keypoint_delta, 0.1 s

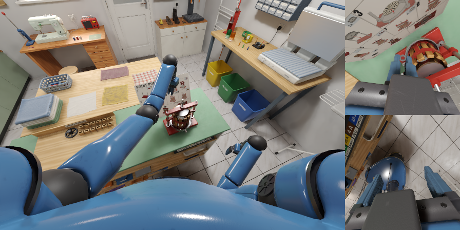R 404 753 195, 0 100 0, 94 0 -35, 94. L -12 576 575, 0 100 -1, 92 0 -39, 14. Base. Camera 1672, 0 83 56, 100 0 0

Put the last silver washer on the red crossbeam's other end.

R502501500499499500499500501 L560491477485501503512501495
